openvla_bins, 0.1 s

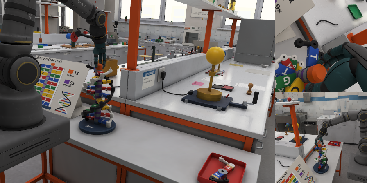R -174 -115 1054, -10 99 8, 21 -6 98, 39, tips 13 14 105, 17 65 105, 3 65 105. Base. Camera 487, 7 -96 -27

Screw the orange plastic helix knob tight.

128 128 128 131 84 116 125 128 128 128 128 128 128 128 128 128 128 128 128
